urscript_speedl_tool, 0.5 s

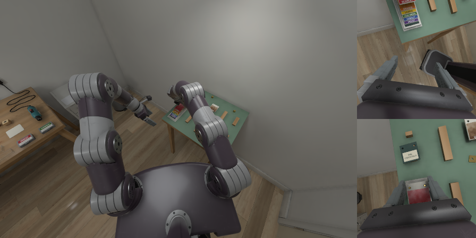R 39 704 636, 32 87 39, 78 0 -63, 57. L -176 650 447, 43 90 8, 38 -10 -92, 94. Base. Camera 761, 0 83 56, 100 0 0

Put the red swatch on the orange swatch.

speedl(in_tool([-0.008, 0.000, 0.014, 0.00, 0.00, 0.00]), a=5) # right
rq_move(127) # right
speedl(in_tool([0.000, 0.000, 0.000, 0.00, 0.00, 0.00]), a=5) # left
rq_move(0) # left
set_base([0.000, 0.000, 0.000])
